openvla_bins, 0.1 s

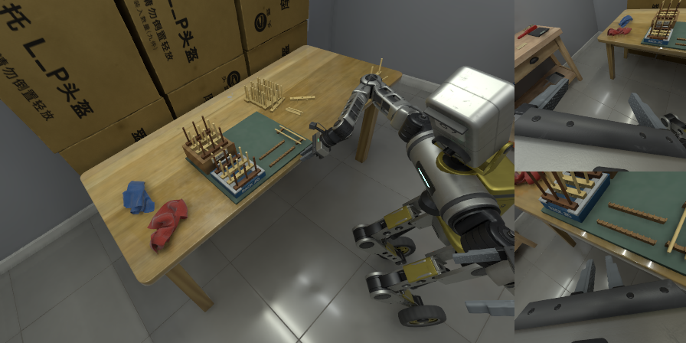R 200 -66 1137, -60 46 65, 13 -75 65, 20. L 403 209 506, -78 29 55, 41 -43 80, 110. Base. Camera 912, -13 -66 -74

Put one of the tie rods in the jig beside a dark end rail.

127 120 139 129 138 138 47 128 128 128 128 128 128 255 128 128 128
